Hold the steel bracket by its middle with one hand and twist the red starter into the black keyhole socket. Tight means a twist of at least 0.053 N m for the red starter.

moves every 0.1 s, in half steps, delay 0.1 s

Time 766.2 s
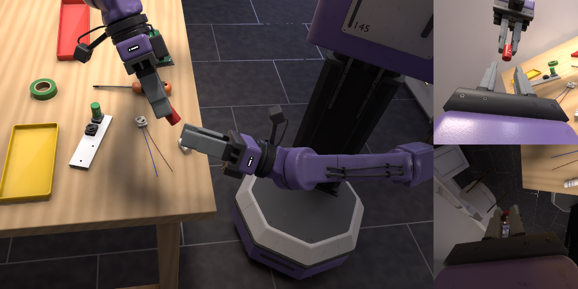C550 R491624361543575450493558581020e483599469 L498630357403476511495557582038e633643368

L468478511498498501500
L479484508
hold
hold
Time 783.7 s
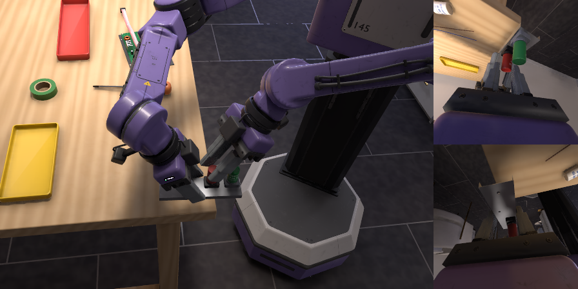C550 R508662349547588505490500600043e493616430 L513651350451582470554501416027e617574362

L503500497500448500500e473520521
L502498499500460500500
hold
hold
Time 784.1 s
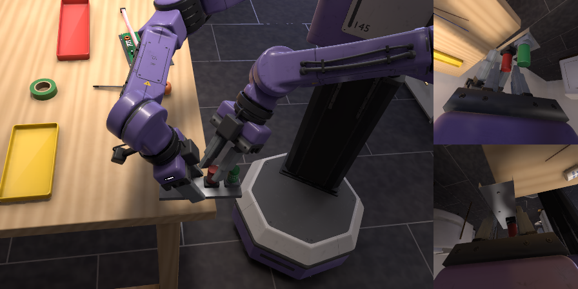C550 R508662349547588505490500600043e493616430 L513651350458582460571501429027e614576364

hold
hold
hold
L500500500500500500497
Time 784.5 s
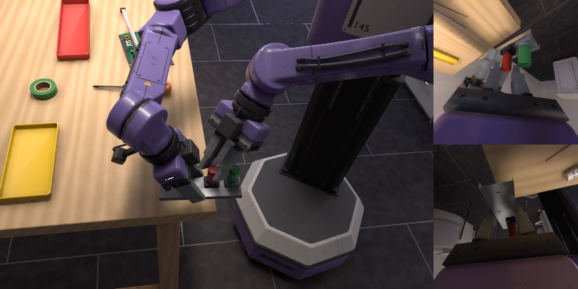C550 R508662349547588505490500600043e493616430 L513651350460582459573501431027e613576365

hold
L500500500500500500497
hold
L500500500500500500497
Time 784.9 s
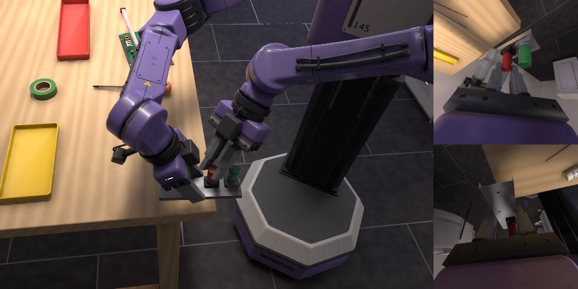C550 R508662349547588505490500600043e493616430 L513651350460582459573501431021e613576365

hold
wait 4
L500500500500516500500
L499500502500532500500
L499500504500546500500
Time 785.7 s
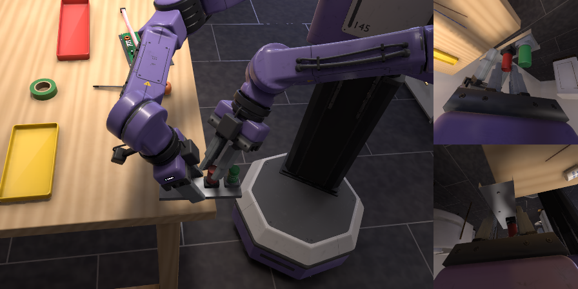C550 R508662349547588505490500600043e493616430 L513651350458582460571501429020e614576364

L499500504500552500500
L499500504499556502500
L496500505499556502500
L499500504499552502500
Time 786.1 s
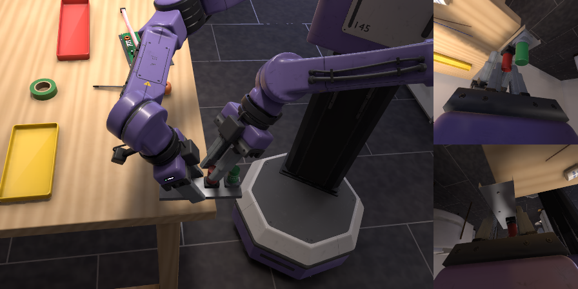C550 R508662349547588505491500600043e493616430 L512651351449582472549501413020e620578357

L499500504500546500500
L499500504500540500500
L499500504500536500500
hold
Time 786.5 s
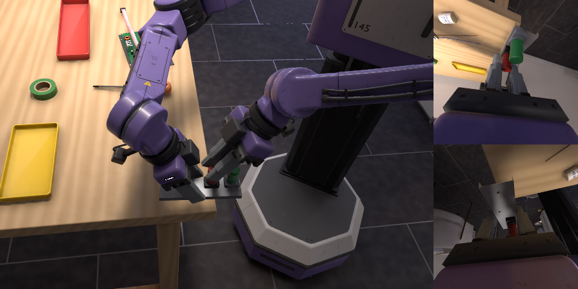C550 R508662349547588504491500600043e493616430 L512651351444581487525501403021e623581353

L499498502500516500500
hold
L500496500
L500496500
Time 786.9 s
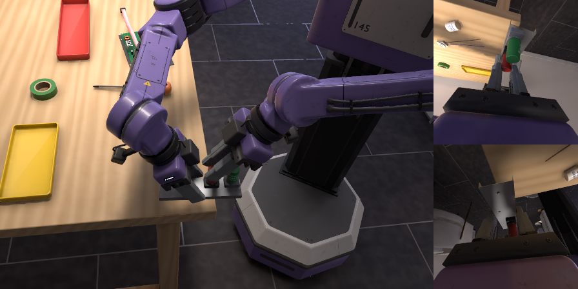C550 R508662349547588505490500600043e493616430 L512651351443582490519501402020e624582353

L500496500
hold
hold
hold
L500498500499500502506
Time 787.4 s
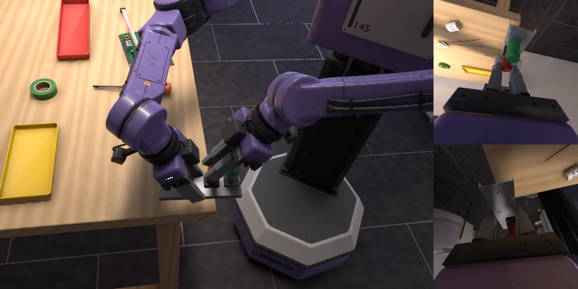C550 R508661349547588505490500600043e493616430 L512650351443582490518501402020e624582353

hold
hold
hold
hold
hold
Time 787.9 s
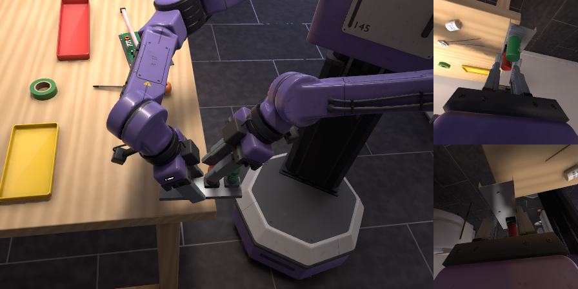C550 R508662349547588505490500600043e493616430 L512650351442581490518501402026e624582352

L508490502
L517482505
L524472505
R494498505500496500500 L530468505
R463502527500476500500 L540460507
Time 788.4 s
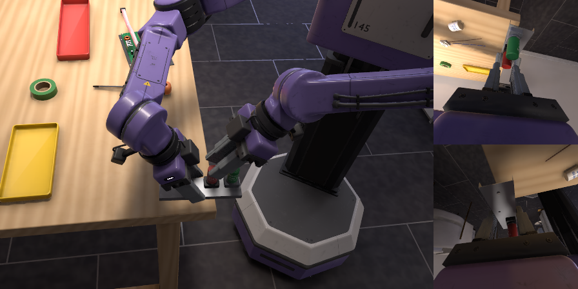C550 R508662349547588505490500599043e493616430 L515647352442581490519501402026e627579351

R422508552500452500500 L550450508
R388512576500430500500 L557442510
R370514587500420500500 L561438512
R365514592500416500500 L563438512
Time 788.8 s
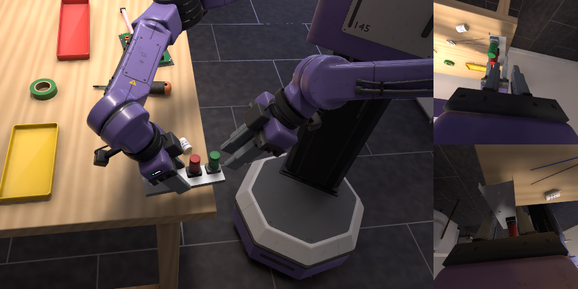C550 R495663358544588518462500593043e491610429 L522639353442581490519501402026e635572349

R361514591500416500500 L562440510
R361512591500416500500 L546456507
R359512590501416502500 L528474504
R357512590501414502500 L512490501501500498500
